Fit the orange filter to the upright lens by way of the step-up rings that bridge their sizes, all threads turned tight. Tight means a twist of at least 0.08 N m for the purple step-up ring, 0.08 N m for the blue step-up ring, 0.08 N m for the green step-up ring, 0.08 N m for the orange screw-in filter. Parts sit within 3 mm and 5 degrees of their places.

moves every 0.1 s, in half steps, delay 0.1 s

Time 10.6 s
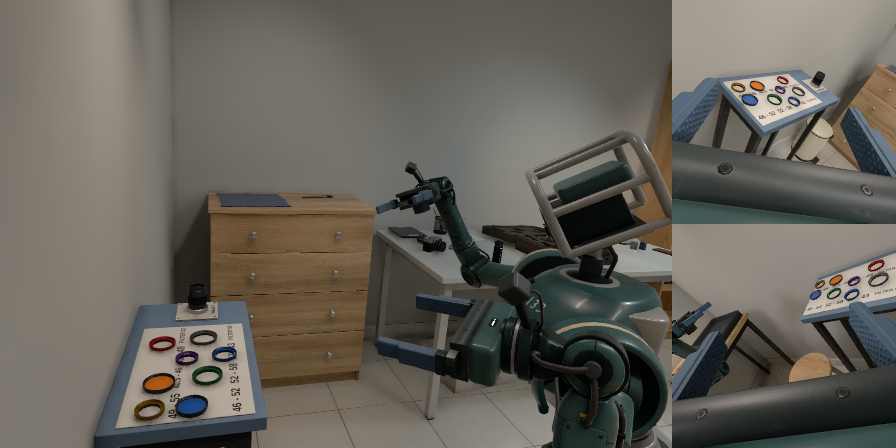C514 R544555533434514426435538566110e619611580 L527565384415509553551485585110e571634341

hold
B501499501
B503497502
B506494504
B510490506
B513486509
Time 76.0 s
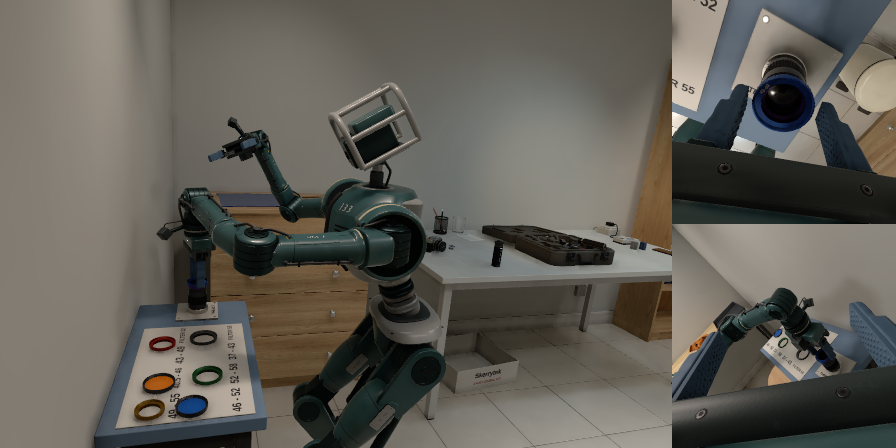C514 R421534590475514404412538529110e466590667 L418614525500600500450500586061e466572469

L500498500498394500500
L500500500500394500500
L500500500500394502500e500498498
L500500500498392500500
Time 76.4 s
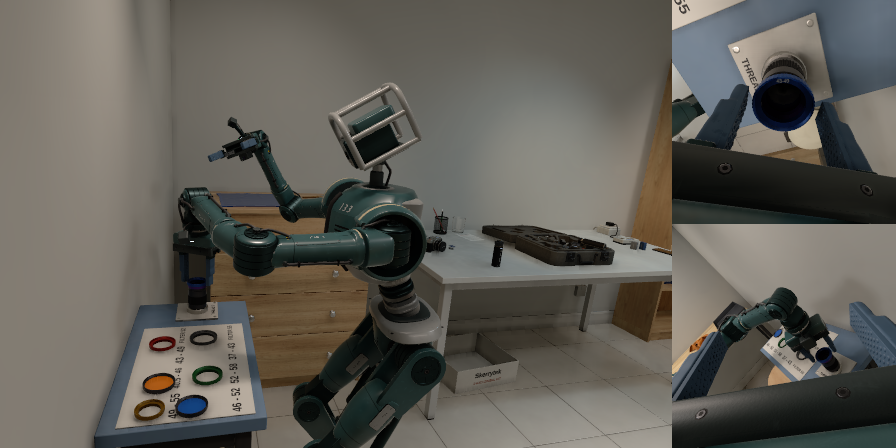C514 R421534590475514404412538529110e466590667 L418614525500600500401500517061e466573469

L500500500500390500500
L500502500500390500500
L500500500500400500500e500498498
L500498502500436500500
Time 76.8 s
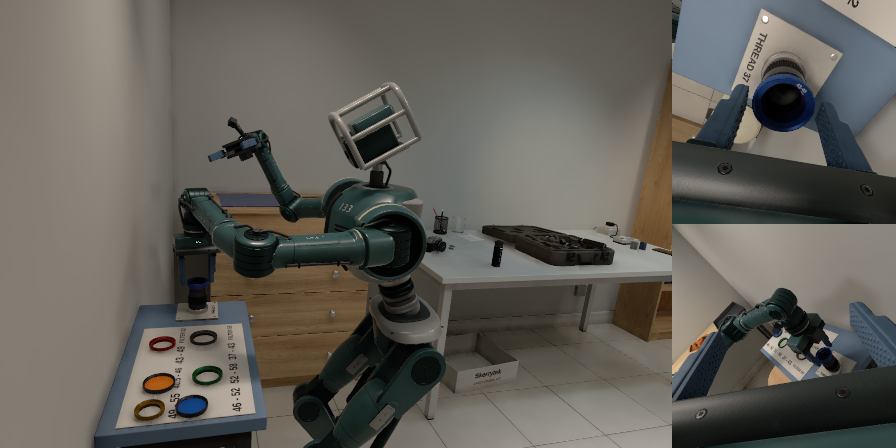C514 R421534590475514404412538529110e466590667 L418614525500600500418500442061e466573468

L500498500500474500500
hold
hold
L500502500500514500488
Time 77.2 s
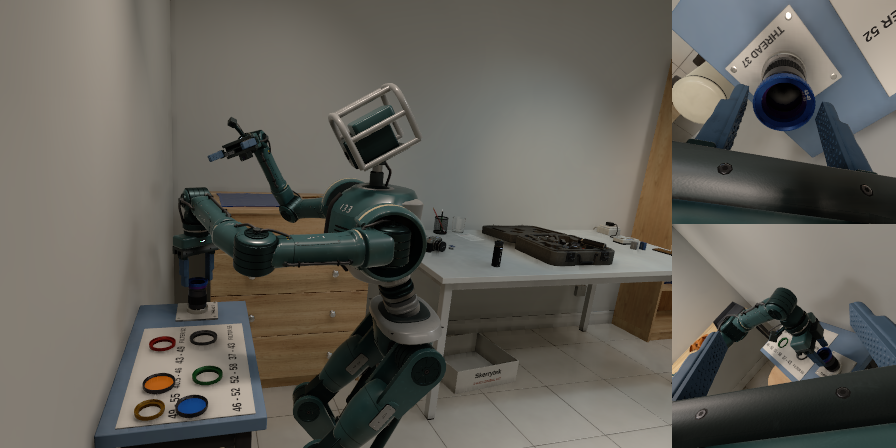C514 R421534590475514404412538529110e466590667 L418613525500600500439500421061e466573468

L500502500500530500500
L500500500500556500500
L500500500500580500500
L500500500500594500500
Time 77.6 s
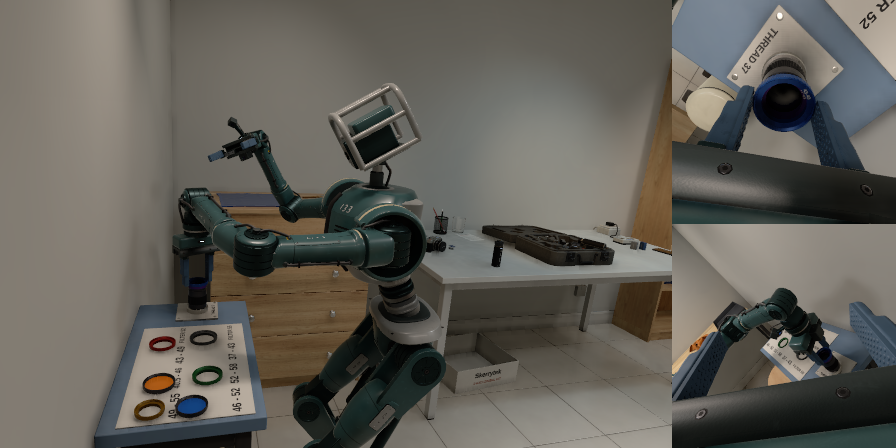C514 R421534590475514404412538529110e466590667 L418614525500600500423500436052e466573468

L500500500500596500500
L500500500500598500500e500494498
L500500500500596500500
L500500500500596500500
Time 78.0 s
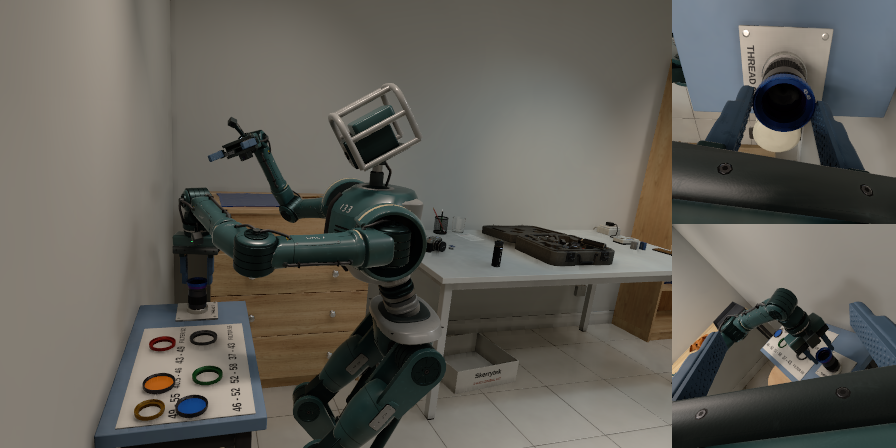C514 R421534590475514404412538529110e466590667 L418614525500600500400500500052e466573469

L500500500502596500500
L500500500502598500500
L500500500500594500500e498494500
L500500500500576500500
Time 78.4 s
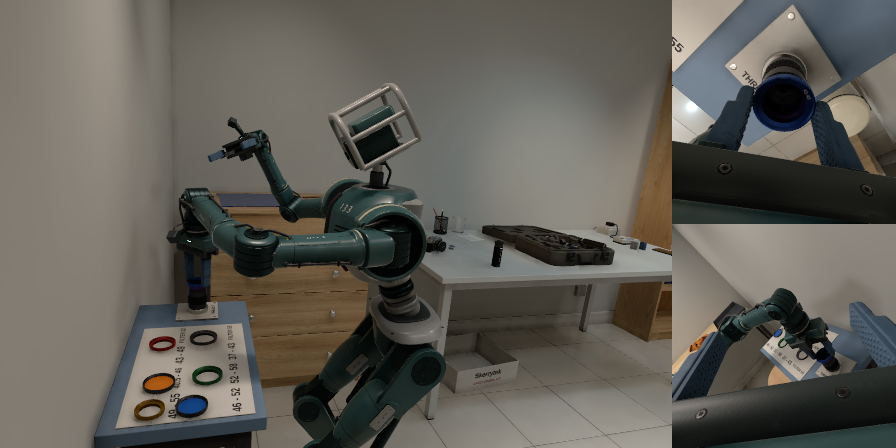C514 R421534590475514404412538529110e466590667 L418614525500600500418500557052e466573468

L500500500500556500505
L500500500500534498500
hold
hold
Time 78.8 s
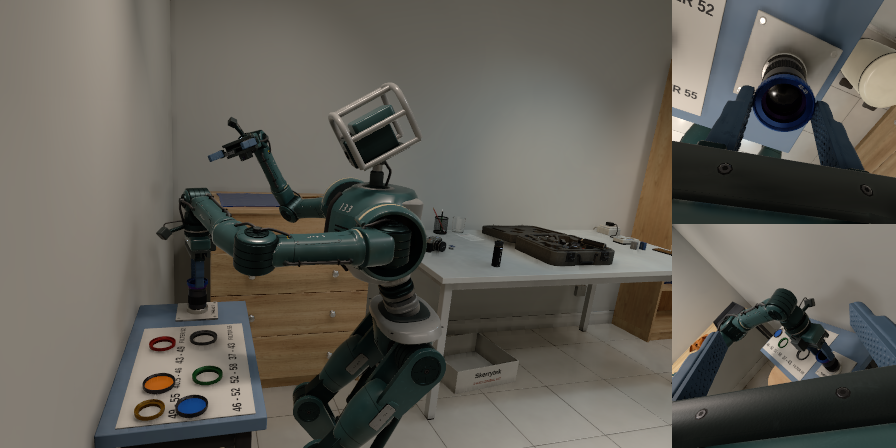C514 R421534590475514404412538529110e466590667 L418614525500600500456500590052e466572468

L500500502500502500507
hold
hold
L500500500500502500525
hold
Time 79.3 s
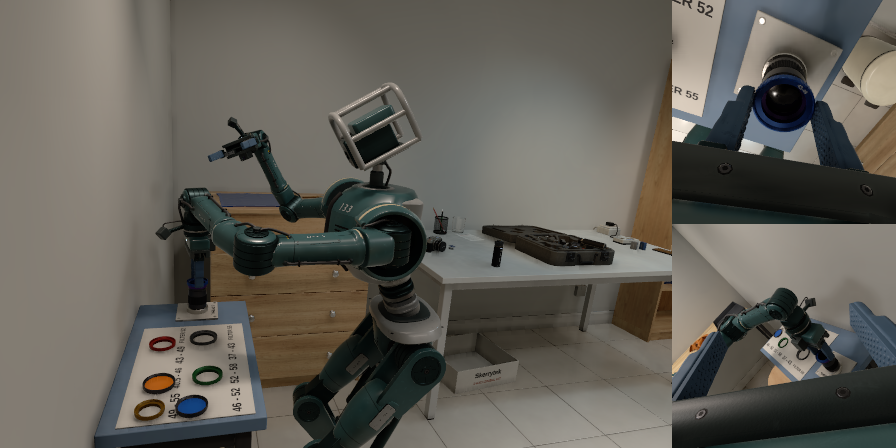C514 R421534590475514404412538529110e466590667 L418614525500600500457500590056e466572469

hold
hold
L500500500
hold
L500492498500494500500
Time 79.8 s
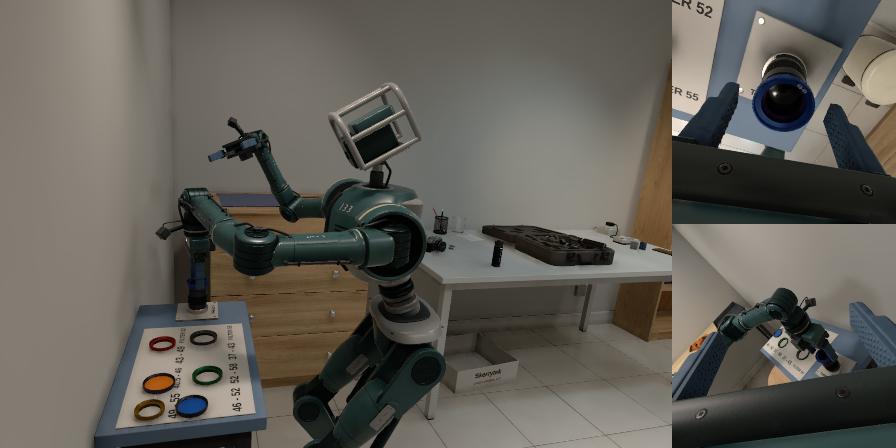C514 R421534590475514404412538529110e466590667 L418614525500600500457500590077e466572469

L503476494500480502500
L512466471500462502500
L524468435500444500500e527482443
L534478404500432500500e547472415
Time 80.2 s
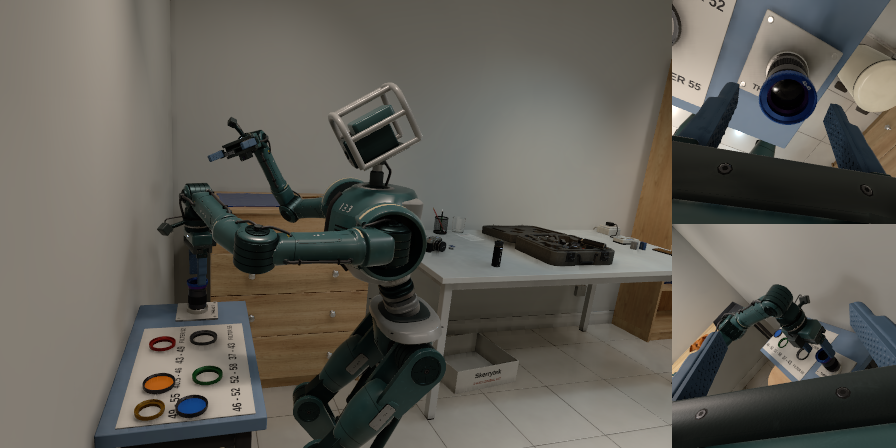C514 R421534590475514404412538529110e466590667 L419610523499600500445500584077e467570466

L540488388500428500500e558476409
L543496387500428498500e566490412
L543502387500428498500
L543506385498426498500
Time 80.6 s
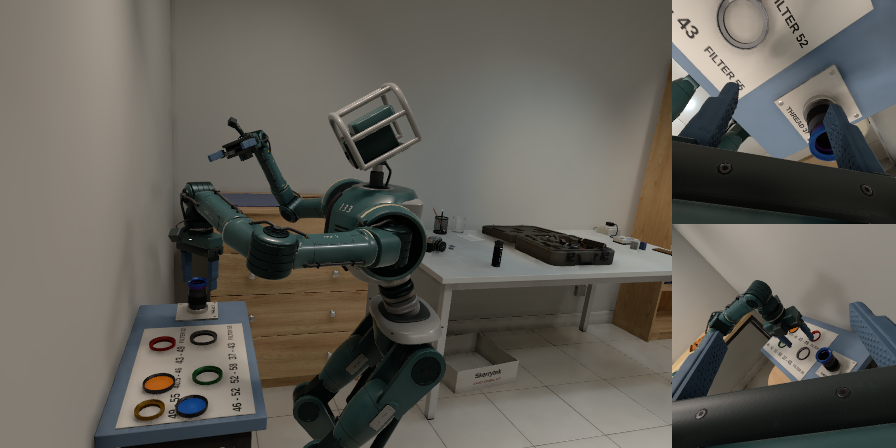C514 R421534590475514404412538528110e466590667 L427606501499600500411499546077e478566448

L543508385498426500500
L541512384498428500500
L541514386498428500500
L540522390500428500500e580506456
